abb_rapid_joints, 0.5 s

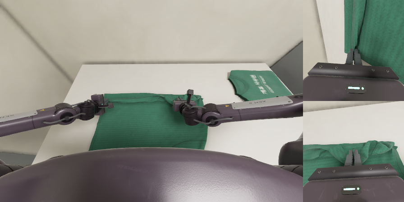R joints 90 55 -136 129 6 -66 -72, 470 -170 58, 79 0 -61, 0 -100 0, 4. L joints 88 80 -129 124 -5 -42 -170, 477 293 33, 71 0 -71, -71 0 -71, 3. Torso joints 704. Base. Head 0 58. Camera 123 1 600, 53 0 -85, 0 -100 0
T_ROB_R: MoveAbsJ [89.8,55.4,-135.7,129.3,6.1,-65.9,-71.7], vmax, fine, tool0;
T_ROB_R: g_MoveTo 4.1;
T_ROB_L: MoveAbsJ [87.7,79.9,-129.1,124.4,-5.4,-41.8,-170.3], vmax, fine, tool0;
T_ROB_L: g_MoveTo 3.3;
Set_torso [704.0];
Set_base [0.0,0.0,0.0];
Set_head [0.0,58.0];

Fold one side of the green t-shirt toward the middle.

T_ROB_R: MoveAbsJ [88.8,52.8,-142.2,128.5,21.1,-66.5,-80.7], vmax, fine, tool0;
T_ROB_R: g_MoveTo 0.0;
T_ROB_L: MoveAbsJ [87.7,80.0,-129.1,124.4,-5.2,-41.8,-170.4], vmax, fine, tool0;
T_ROB_L: g_MoveTo 1.8;
Set_base [0.2,0.0,0.0];
